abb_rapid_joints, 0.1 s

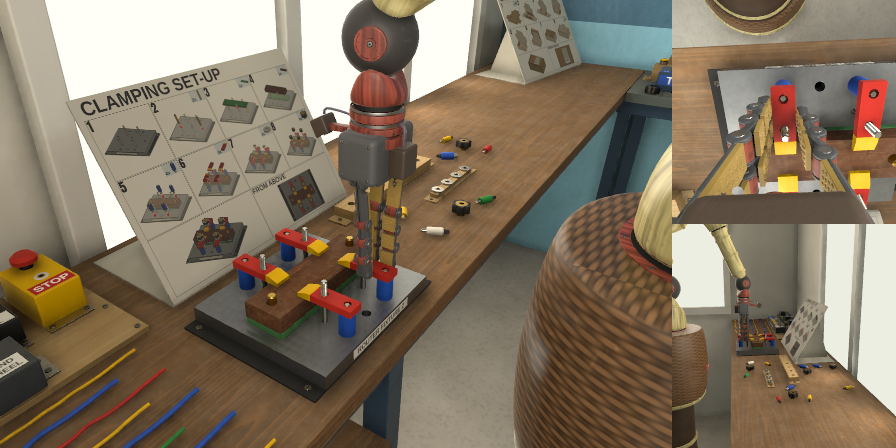R joints -24 -4 44 115 1 25 -162, 371 155 79, 0 0 -100, -10 99 0, 23. Torso joints 263. Base. Camera 7 630 460, 59 -65 -49, -75 -67 -1
MoveAbsJ [-24.2,-4.5,43.8,115.3,0.7,25.1,-162.5], vmax, fine, tool0;
g_MoveTo 23.1;
Set_torso [262.8];
Set_base [0.0,0.0,0.0];

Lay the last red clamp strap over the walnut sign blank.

MoveAbsJ [-24.3,-4.4,43.9,115.4,0.6,25.0,-162.2], vmax, fine, tool0;
g_MoveTo 34.3;
Set_base [0.1,0.0,0.0];
